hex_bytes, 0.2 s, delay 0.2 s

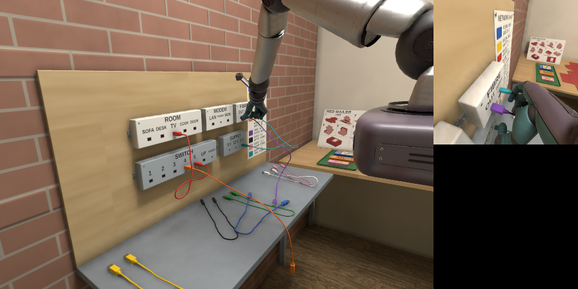R 129 166 1117, -42 83 36, 63 -1 78, 28, tips 16 16 107, 16 76 107, 6 43 73, -10 40 65, -21 39 59. Base. Camera 1278, -1 24 97, 100 4 0

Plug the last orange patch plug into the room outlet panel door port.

6C6806634800800800B388008008008047E07FF800800800800800800800800800800800800
